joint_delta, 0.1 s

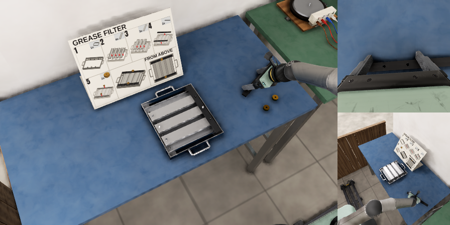R joints 10 49 -3 86 60 26 94, 745 -76 18, 56 24 -80, 40 -92 0, 110. Torso joints 504. Base. Camera 186 654 1113, 44 -25 -86, -44 -90 3

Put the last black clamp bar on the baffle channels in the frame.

R496498494497495506509500 B500500500
